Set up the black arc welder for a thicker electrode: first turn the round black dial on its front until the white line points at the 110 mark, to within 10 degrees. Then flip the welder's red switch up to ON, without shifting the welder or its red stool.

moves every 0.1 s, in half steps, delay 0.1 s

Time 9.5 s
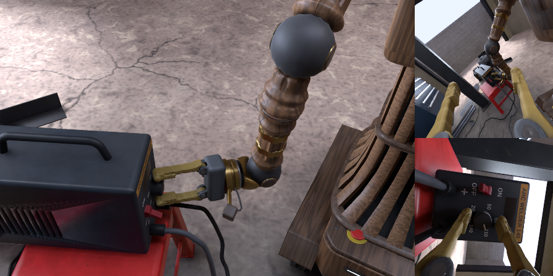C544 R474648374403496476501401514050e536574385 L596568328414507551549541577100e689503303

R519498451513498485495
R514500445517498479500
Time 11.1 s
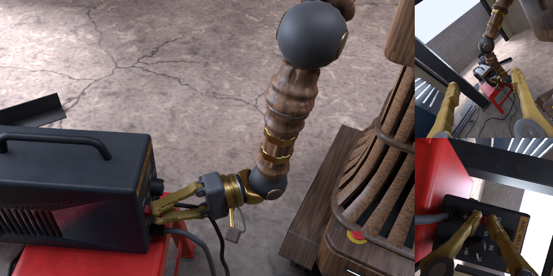C544 R474648359404512475487401501010e536566379 L596568328414507551549541577100e689503303

R504508504499500490500
R504508504497500482500e484488501
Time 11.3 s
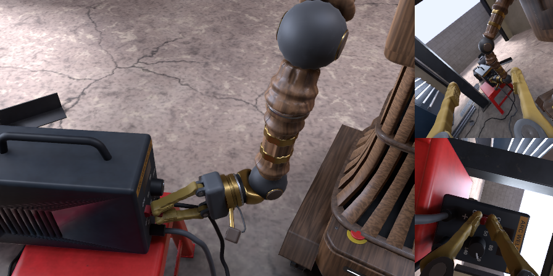C544 R474648359404512475487401501010e536566379 L596568328414507551549541577100e689503303

R504506504497500478500
R506504504496500472500
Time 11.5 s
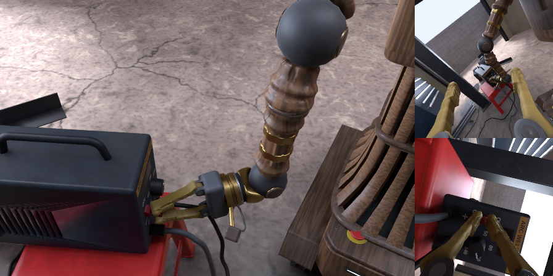C544 R474648359404515475485401501010e535564378 L596568328414507551549541577100e689503303

R506500504496500470500
R504498504496500470500
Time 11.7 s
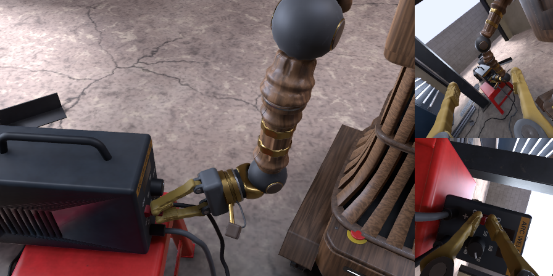C544 R474648359406521475478402501009e533560378 L596568328414507551549541577100e689503304

R504496504496502474500
R504494504495502478500
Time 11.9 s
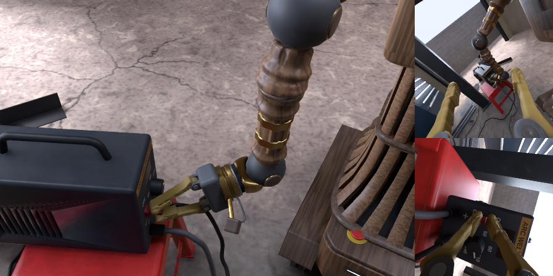C544 R474647359408529474470405502009e531555377 L596568328414507551549541577100e689503304

R504492504497502480500
R504490504497502486500
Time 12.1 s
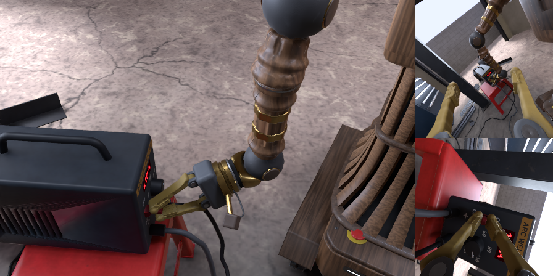C544 R473647359410535474464407503008e529551377 L596568328414507551549541577100e689503304

R504490504499502490500
R504492504
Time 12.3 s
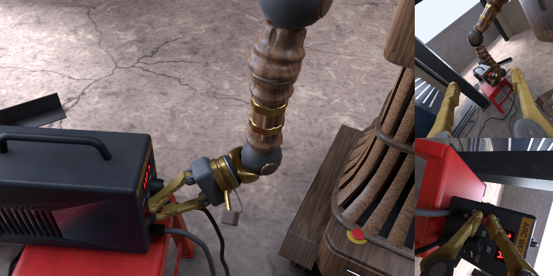C544 R473646359412539474459409503008e528548377 L596568328414507551549541577100e689503304

hold
hold
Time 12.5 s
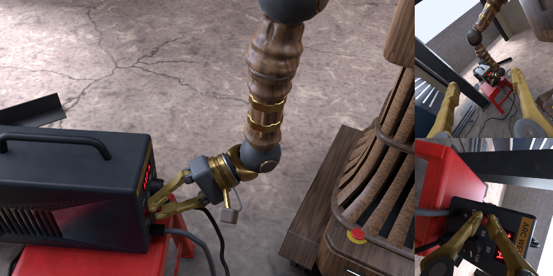C544 R473646359413541474456410504008e527547377 L595568328414507551549541577100e689503304

R504494504500500502510
R504494504500500502509
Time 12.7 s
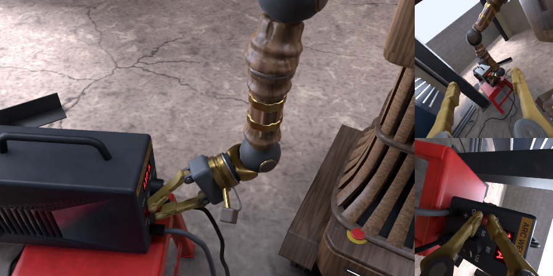C544 R473646359413541474456410504008e527547377 L595568328414507551549541577100e689503304

hold
hold
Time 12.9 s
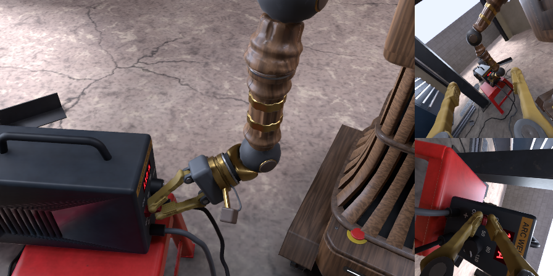C544 R473646359413541474456410504008e527547377 L596568328414507551549541577100e689503304

hold
hold
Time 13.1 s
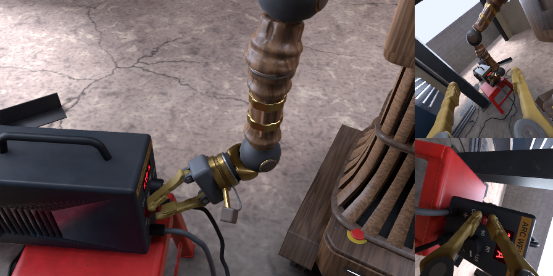C544 R473645360413541474457410504017e527546377 L596568328414507551549541577100e689503304

R504498502
R508494505
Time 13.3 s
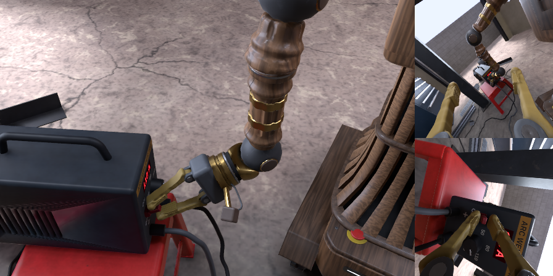C544 R474645360412541474457410504017e527546377 L596568328414507551549541577100e689503304

R518488507500500500524
R529478510
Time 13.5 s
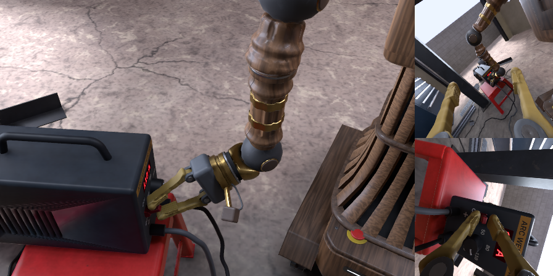C544 R474645360412541474457410504017e527546377 L596568328414507551549541577100e689503304

R543466513500500500540
R555452518500500500539
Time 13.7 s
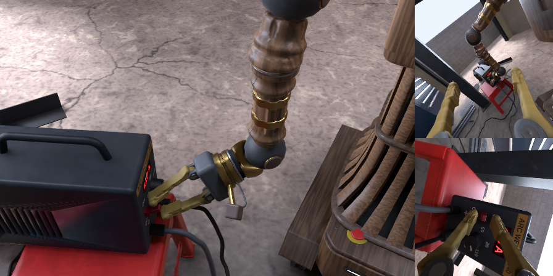C544 R476644360413541474457410504036e527545376 L596568328414507551549541577100e689503304

R561442520500500500538
R555438520
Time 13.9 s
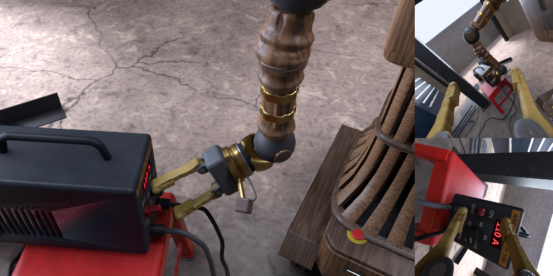C544 R481640362413541474457410504075e529541374 L596568328415507551549541577100e689503304

R545444515500500502514
R529456512
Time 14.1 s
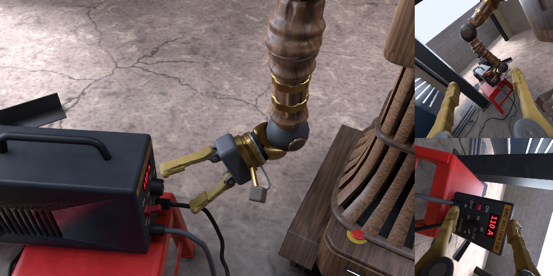C544 R486635363413541474456410504094e530536373 L596568328415507551549541577100e689503304

R520472507
R510484505
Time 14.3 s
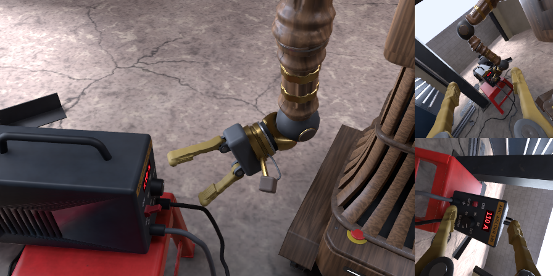C544 R489631364413541474457410504100e531533372 L596568328415507551549541577100e689503304

hold
hold
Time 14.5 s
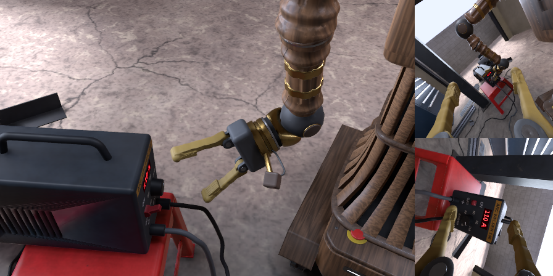C544 R490629364413541474457410504100e532531371 L596568328415507551549541577100e689503304

hold
hold
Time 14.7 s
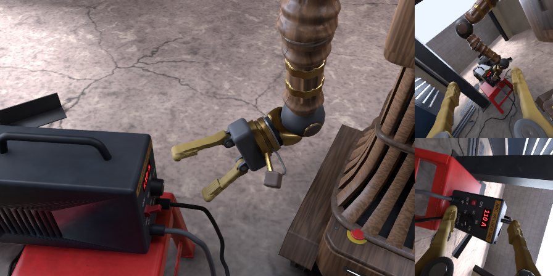C544 R490629364412541474457410504100e532531371 L596568328414507551549541577100e689503304

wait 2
R502498504
hold
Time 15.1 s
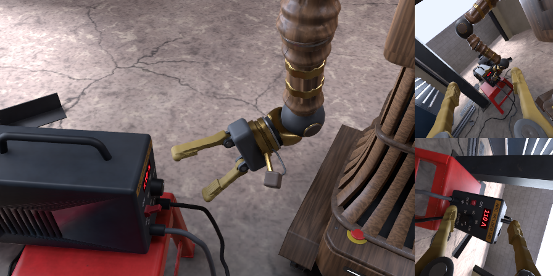C544 R490629364412541474457410504100e532531371 L596568328414507551549541577100e689503304

hold
R500498502
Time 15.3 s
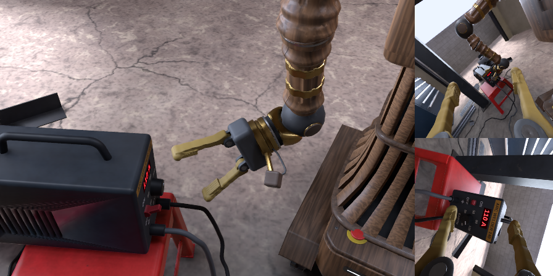C544 R490629365412541474457410504100e532531371 L596568328414507551549541577100e689503304

hold
hold
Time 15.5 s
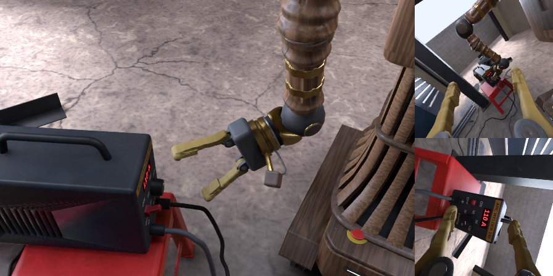C544 R490629365412541474457410504100e532531371 L596568328414507551549541577100e689503304

hold
hold
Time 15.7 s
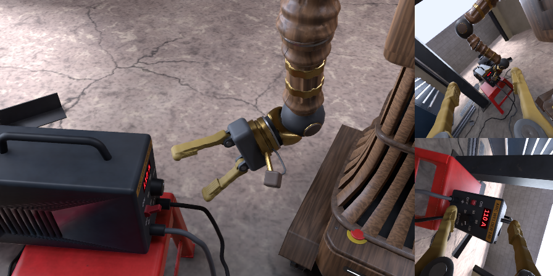C544 R490629365412541474457410504100e532531371 L596568328414507551549541577100e689503304

hold
hold
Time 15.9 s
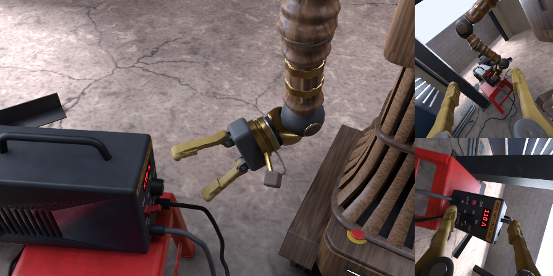C544 R490629365412541474457410504100e532531371 L596568328414507551549541577100e689503304

done
